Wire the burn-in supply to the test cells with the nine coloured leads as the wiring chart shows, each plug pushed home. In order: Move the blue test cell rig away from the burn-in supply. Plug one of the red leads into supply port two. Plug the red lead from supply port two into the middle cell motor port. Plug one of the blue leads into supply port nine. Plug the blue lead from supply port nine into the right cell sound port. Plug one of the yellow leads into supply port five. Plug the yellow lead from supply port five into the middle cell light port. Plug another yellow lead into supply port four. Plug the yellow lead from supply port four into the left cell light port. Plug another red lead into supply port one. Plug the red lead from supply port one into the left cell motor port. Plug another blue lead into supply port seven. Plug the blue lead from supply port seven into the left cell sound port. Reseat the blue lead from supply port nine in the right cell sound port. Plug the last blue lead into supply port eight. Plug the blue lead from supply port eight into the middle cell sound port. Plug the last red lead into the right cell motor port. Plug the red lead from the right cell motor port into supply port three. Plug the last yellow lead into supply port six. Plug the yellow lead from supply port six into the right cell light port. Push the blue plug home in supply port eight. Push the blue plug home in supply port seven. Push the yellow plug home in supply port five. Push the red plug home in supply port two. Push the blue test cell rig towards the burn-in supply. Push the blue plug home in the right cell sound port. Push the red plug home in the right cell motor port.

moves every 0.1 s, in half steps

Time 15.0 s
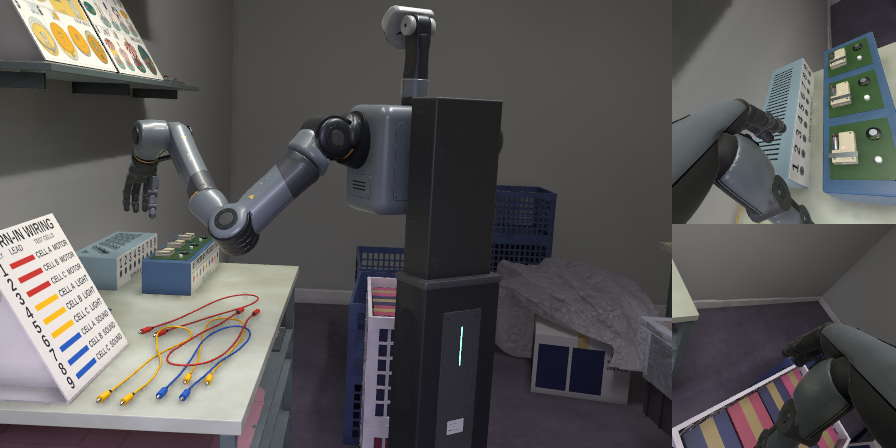C509 R544560782500600500450500587096t517487622i529606623m506607625r482607621e584583715 L381564696501600499549499413096t517513622i529394623m506393625r482393621e449561622

B520500500
B508500501
B501500508
B499500522
R499498497 L501498496 B500500538
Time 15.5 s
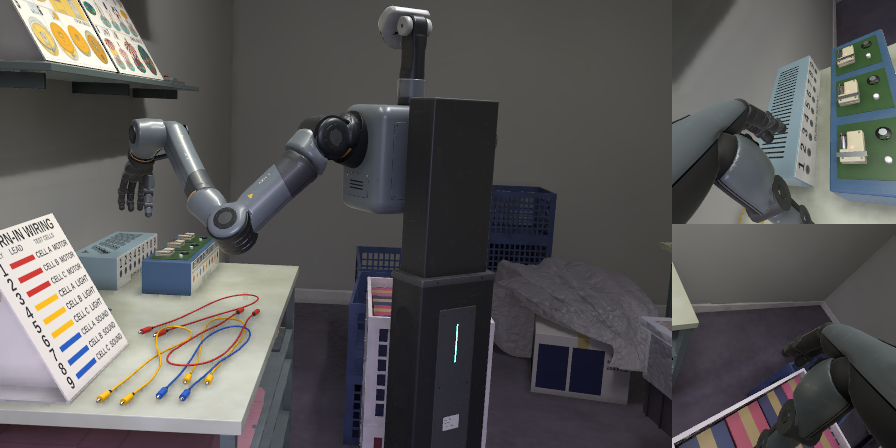C509 R538559783500600500447499585096t517487622i529606623m506607625r482607621e580583720 L379563692501600499553499415096t517513622i529394623m506393625r482393621e447561624

L497502498 B500500552
B500500561
R497500498 L499500497 B500500567
L503498495 B500500572
L502498497 B500500573
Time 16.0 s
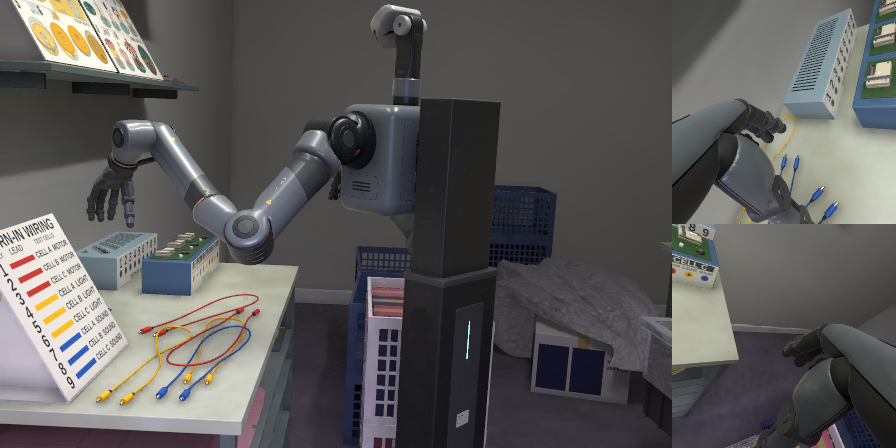C509 R509559777500600500428500569096t517487622i529606623m506607625r482607621e566583725 L377564649501600499572499431096t517513622i529394623m506393625r482393621e459561602

B500500571
B500500564
B500500557
B500500545
R503500502 L501500503 B500500532
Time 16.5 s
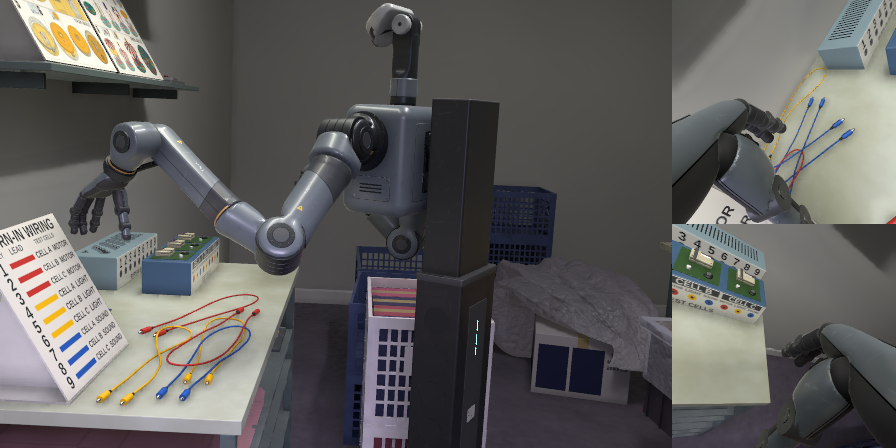C509 R486559765500600500415500552096t517487622i529606623m506607625r482607621e551583727 L384564612501600500585499448096t517513622i529394623m506393625r482393621e476561582

L499500504 B500500517
hold
R502500504 L499498504
hold
hold
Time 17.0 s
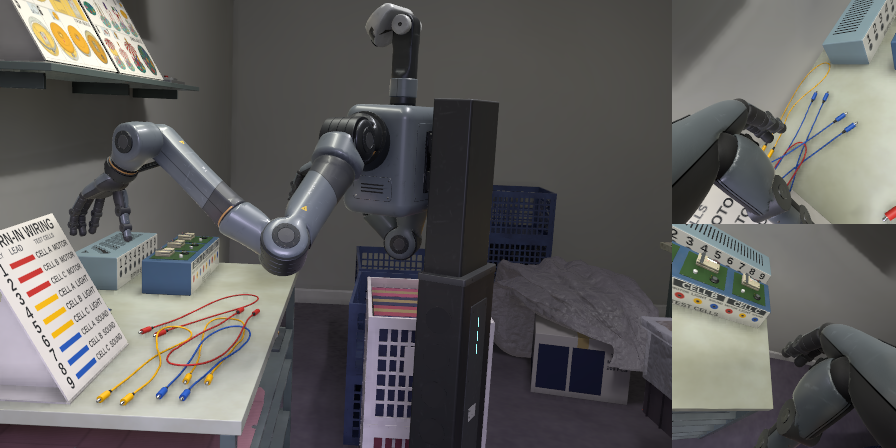C509 R484559765500600500414500551096t517487622i529606623m506607625r482607621e550583728 L385564610501600500586499449096t517513622i529394623m506393625r482393621e479561580

hold
hold
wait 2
Rt500497499i500504498m500501499
Rt500490495i501512494m500508496r500504498
Rt500483491i502518489m500515491r499509495
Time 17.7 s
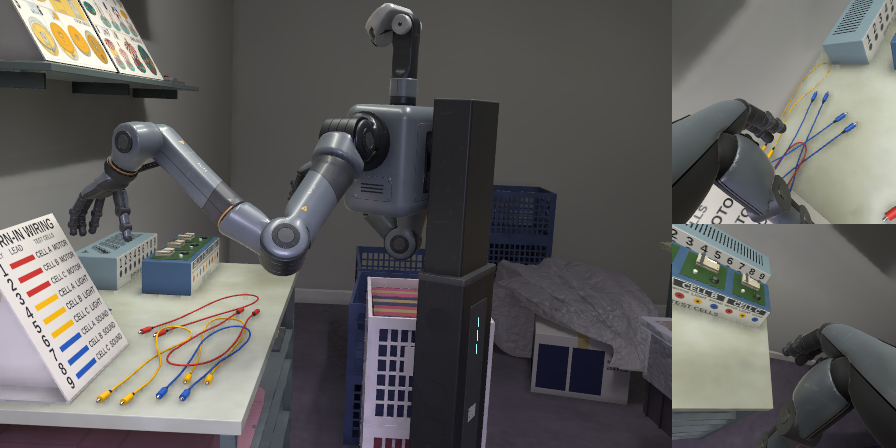C509 R484559765500600500414500551096t517481619i529610622m506611622r482609620e550583727 L385564610501600500586499449096t517513622i529394623m506393625r482393621e479561580

Rt500480486i502520486m500516489r498518488
Rt500485489i502517486m500516488r498519486
Rt500491492m500511491
Rm500507494r499508493
hold
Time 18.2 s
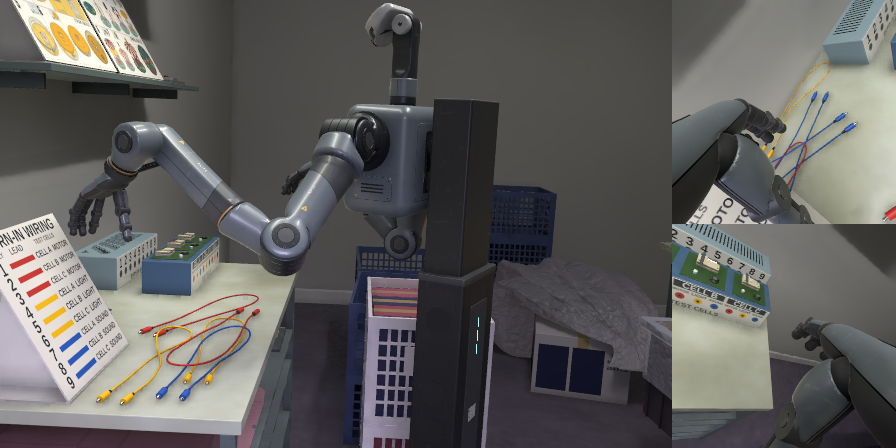C509 R484559765500600500414500551096t517463606i532630607m506630608r480630605e550583727 L385564609501600500586499449096t517513622i529394623m506393625r482393621e479561580

hold
Lt500503499i500496498m500499499
Lt500510495i501489494m500492496r500496498
Lt500517491i502480488m500488493r499492495
Lt500520486i502479485m500480486r498483489
Lt500515488i502484487m500486489r498481486
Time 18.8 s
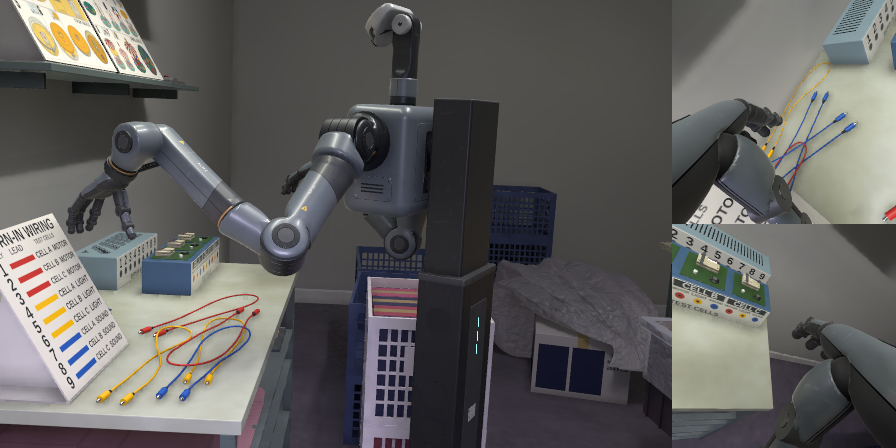C509 R484559765500600500414500551096t517463606i532630607m506631607r480631604e550583727 L385564609501600500586499449096t517528614i531378616m506381618r481385616e479561580

Lt500509492i501492491
Lm500494495r499491492
hold
R497500501 L501500503i500499499
R475504505500496500500e499498526 L502502526500496500500
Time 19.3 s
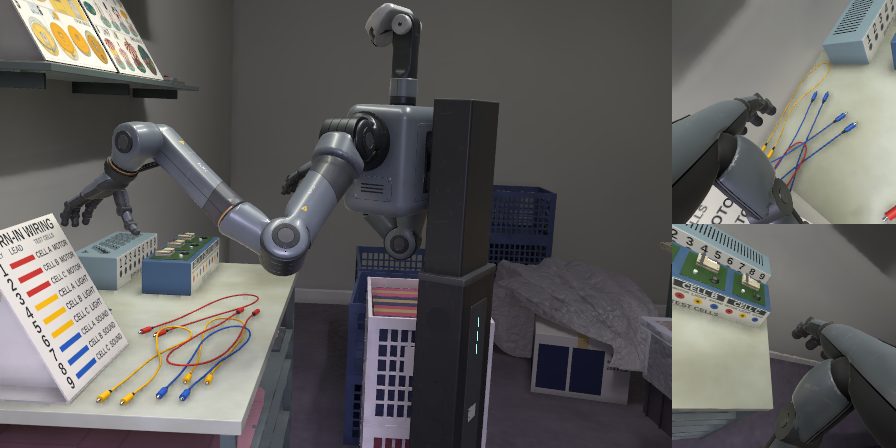C509 R484559765500600500414500551096t517463606i532630607m506631607r480631604e550583728 L385564610501600500586499449096t517536606i532370607m506369608r479369604e479561580

R447508507500490500500e499492555 L504504554500492500500
R421514514500486500500e494484576 L508506581500488500500
R402516516499482502500e488476589 L510508599500484500500
R397518517499482502500e476470581 L511508604500484500500
R397516517499482502500e461472551 L512508603502484501500
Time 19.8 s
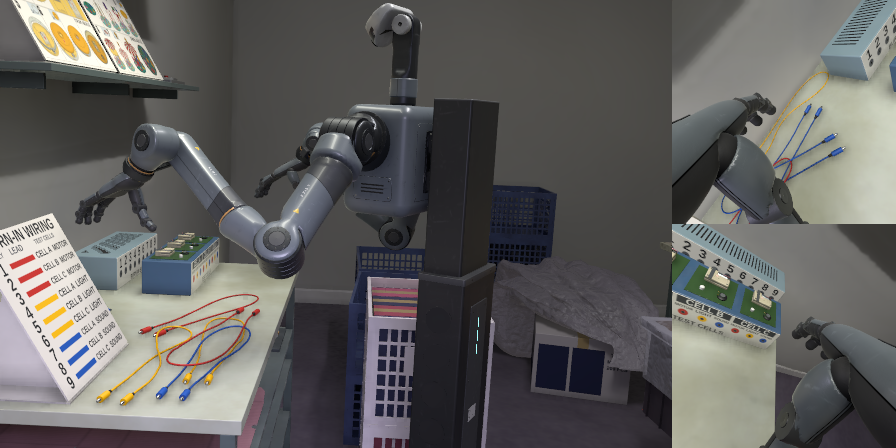C509 R463563768501600500408501539096t517463606i532630607m506631607r480631604e546577747 L387566631501600499592499460096t517537606i532370606m506369608r479369604e475564586

R394516513501482503500 L510508602502484501500
R394516513501482503500 L510508602500484500500
R394516513501480503500 L510508602500484500500
R394518513501480503500 L511508604502484501500
R396522514501482503500 L511510604502484501500
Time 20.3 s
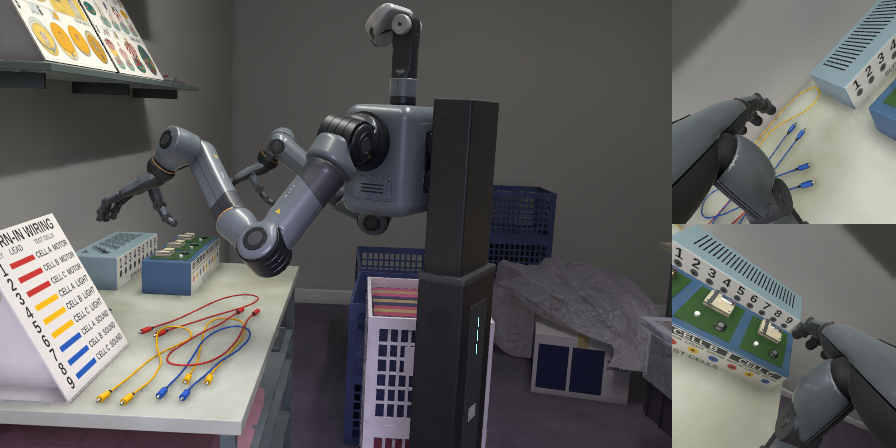C509 R434568771501600500402501522096t517463606i532630607m506631607r480631604e530568754 L390568660501600500597499475096t517537606i532370606m506369608r479369603e467566599

R399526513501482503500 L511510604500484500500
R403536511501484503500 L510516602500486500500
R404546509501486503500e448454508 L512524600502486501500
R410556511502486504500e453450512 L511536597502488501500
R417560511502488504500e450448502 L509544593500488500500
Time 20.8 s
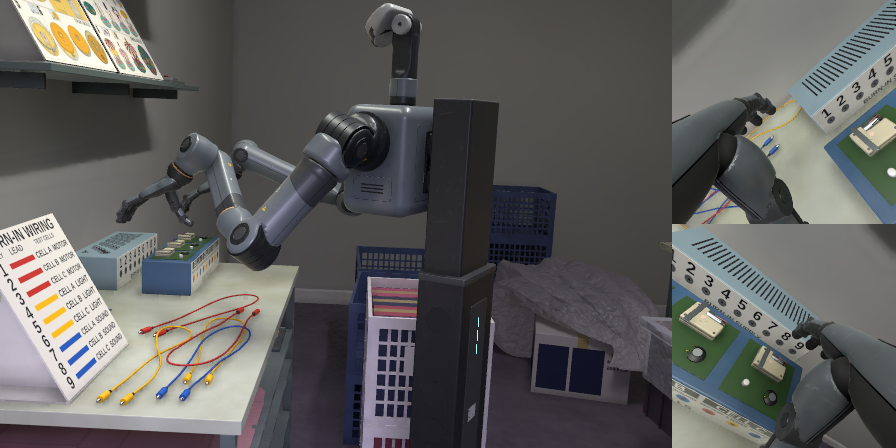C509 R407579775501600500400501507096t517463606i532630607m506631607r480631604e514555756 L392574687500600500599500489096t517537606i532370606m506369608r479369603e460567617

R434552508501490503500e455450496 L510550589500490500500
R451538505501494503500e463456497 L508554583502490501500
R471522504e479472498 L509548569502492501500
L507536551502494501500
L504518527
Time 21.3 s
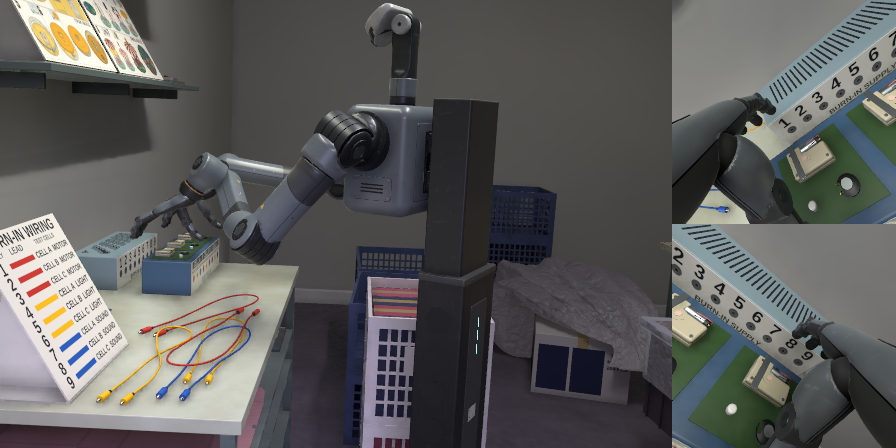C509 R396588776501600500400501502096t517463606i532630607m506631607r480631604e505545756 L394587708500600500600500498096t517537606i532370606m506369608r479369603e460568632

L503506507
hold
hold
R500520500500498500500 L497520501
R500542500 L497542501
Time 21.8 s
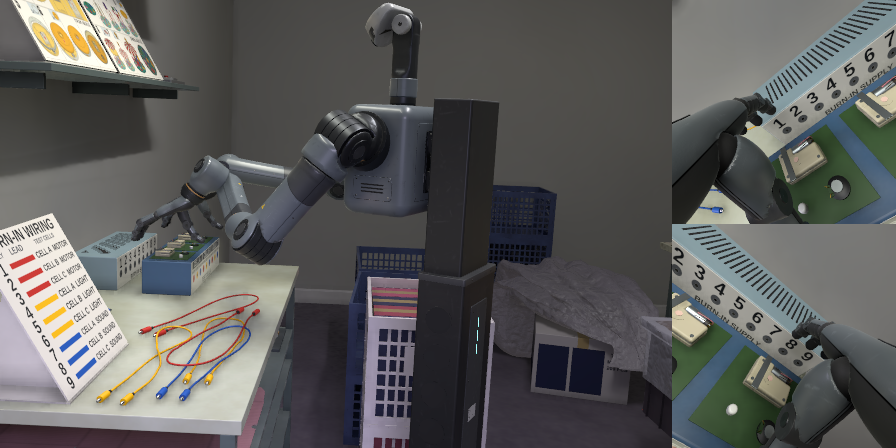C509 R396589776500600500400500502096t517463606i532630607m506631607r480631604e505545755 L394589709499600500600501498096t517537606i532370606m506369608r479369603e460568632

R498552499 L497552501499500497500
R497548501502500501500 L497548501
R498538499 L498538499
R501528498 L501526498
R501524498 L500516500
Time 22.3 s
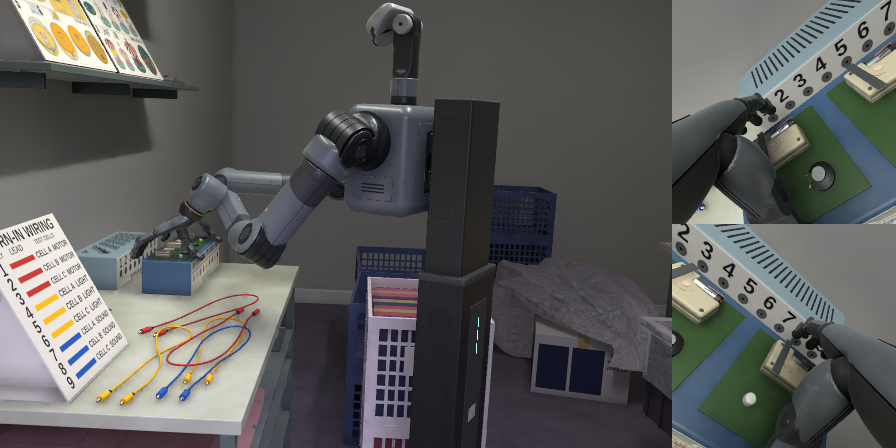C509 R395598776500600501400500501096t516463606i532630607m506631607r480631604e504545753 L394600709501600500600499498096t517537606i532370606m506369608r479369603e463570632

R499524502
R498522503t502500500
Rt502503502i500496503m500497502r500497503 Lt500497502i500504503m500503503r500503503
Rt501507506i499491507m500492507r501491507 Lt500493506i499509507m500508507r501509508
Rt501512510i499488510m500488510r501488510 Lt500488510i499512510m500512510r501512510
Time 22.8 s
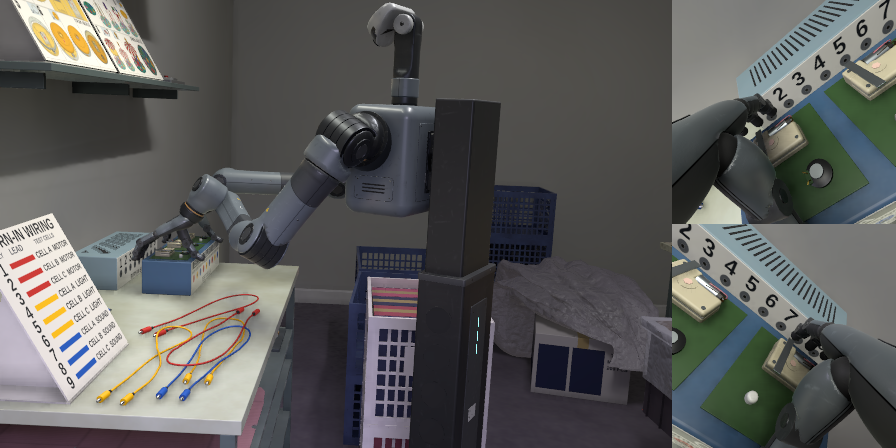C509 R396599776502600501400502501096t516463606i531626609m506628610r480628607e503544752 L394600709501600500600499498096t516537606i531373609m506372610r480372606e463570632

Ri499489509m500489509r501488509 Li499511509m500512509r501512509
Rt501508508i499488508m500488508r501488508 Lt501496505i499512508m500513508r501513508
Rt501499499i499488507m500488507r501488508 Lt501503496i499511507m500513507r501512508
Rt501497496i500498500m500488506r501488506 Lt501501499i500504502m500503502r500501500
Rt501506504i499493503m500499500r500499500 Lt500490505i500505501m500498498r500501500
